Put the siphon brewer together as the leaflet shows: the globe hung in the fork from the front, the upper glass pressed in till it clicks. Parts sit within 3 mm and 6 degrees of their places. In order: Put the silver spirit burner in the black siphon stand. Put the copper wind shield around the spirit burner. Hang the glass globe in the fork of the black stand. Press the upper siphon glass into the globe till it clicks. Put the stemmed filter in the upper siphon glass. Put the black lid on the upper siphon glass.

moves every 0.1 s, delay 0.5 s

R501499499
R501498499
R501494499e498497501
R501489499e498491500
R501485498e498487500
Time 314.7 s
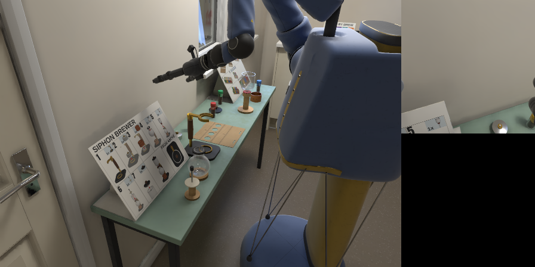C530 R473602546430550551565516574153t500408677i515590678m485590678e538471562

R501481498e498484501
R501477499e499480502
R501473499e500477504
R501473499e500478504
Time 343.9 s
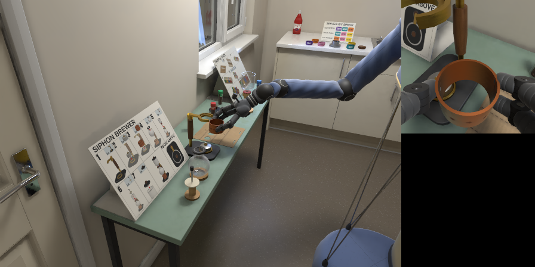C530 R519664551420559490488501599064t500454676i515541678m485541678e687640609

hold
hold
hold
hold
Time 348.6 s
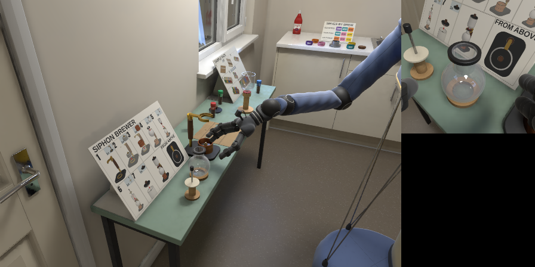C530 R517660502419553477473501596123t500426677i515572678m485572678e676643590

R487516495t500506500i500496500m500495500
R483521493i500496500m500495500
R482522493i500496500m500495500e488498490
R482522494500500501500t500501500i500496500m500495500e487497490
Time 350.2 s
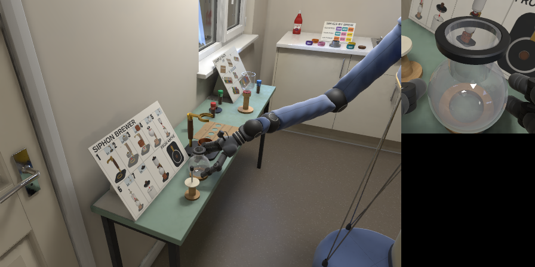C530 R502679497418553476473501596095t500438677i515557678m485554678e667642580

R500499499t500504500i500497500m500496500
R500498499t500514499i500489499m500488499
R500491499t500523498i500482498m500481499
R501482499t500526496i500480497m500480498
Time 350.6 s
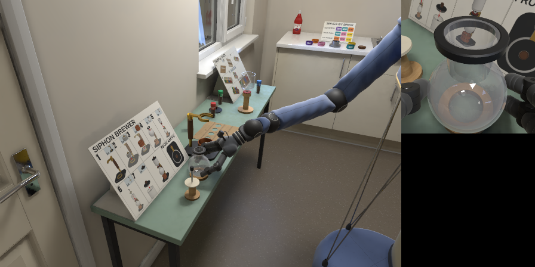C530 R502679497418553476473501596086t500444677i515551678m485554678e667641580

R504474502t500528496i500478497m500479498e500498507
R508471507500500501500e503499513
R515472517499500503500e513501520
R523477525499500503500e523503526
R529483531500501503500e529504529
R530488534500502503500e531504530
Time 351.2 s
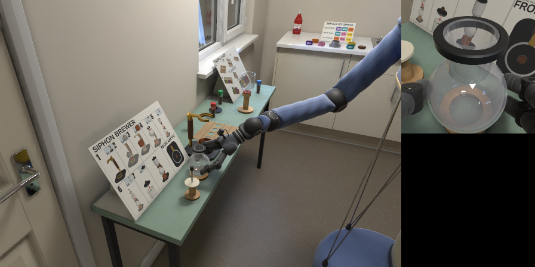C530 R502674497418553476473501596083t500446676i515550678m485551678e667641581

R528491537501503501500e530502529
R526493538501503500500e528499527
R520494537501503498500e522497524
R514496536500503497500e516497520
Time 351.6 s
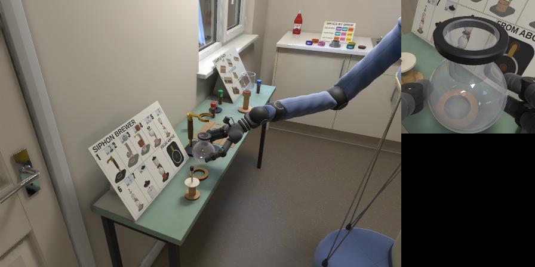C530 R510663506417550476473501596082t500446676i515550678m485551678e676642592

R506496529500503497500e508497513
R501497520500503497500e502497507
R499497509
hold
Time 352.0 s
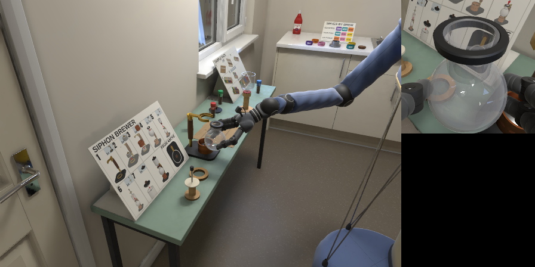C530 R522660522415549480477500597082t500446676i515550678m485551678e688642604

R500499499
hold
R499499500
R493499502
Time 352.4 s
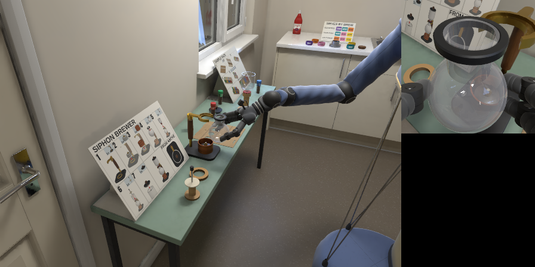C530 R524659533417553483481501598082t500446676i515550678m485551678e690641608

R487499505
R484500506
R484500505500500499500e487495499
R484499506e486495500
R484498507e487495500
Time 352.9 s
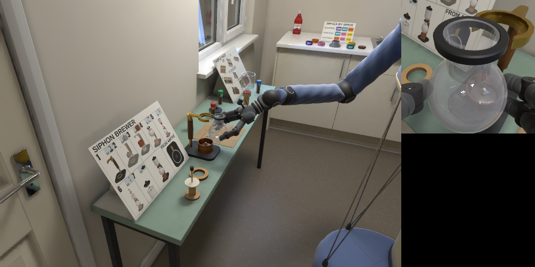C530 R523659534417553484481501598082t500446676i515550678m485551678e689641607

R485500506e489496499
R487500505e490496499
R492503503
R497505500
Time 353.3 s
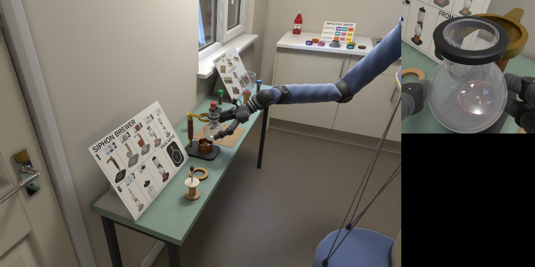C530 R516660537417553484481501598082t500446676i515550678m485551678e684640607

hold
hold
hold
hold
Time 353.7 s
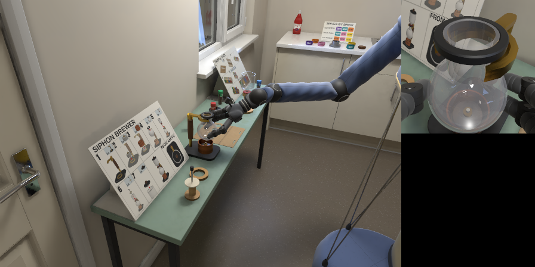C530 R510661540417554484481501598082t500446676i515550678m485551678e680638606

Rt500514499i500489499m500489499
Rt500501500i500499500m500499500
Rt500499500i500501500m500501500
Rt500498500i500503500m500503500
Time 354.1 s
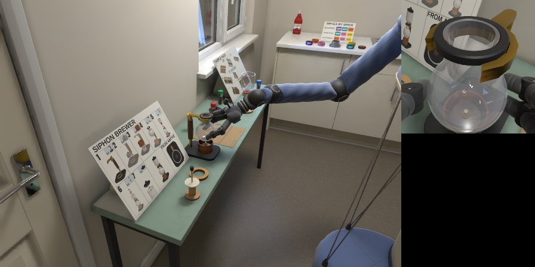C530 R509662540417554484481501598084t500445676i515551678m485551678e680639606

Rt500497500i500504500m500504500
R502498499t500493500i500509500m500509500
R509496501t500488500i500513500m500512500
R517495502t500492500
R522495503
R525494505e520501513
R529492510500501500500e524500517
R532489516500502500500e528500518
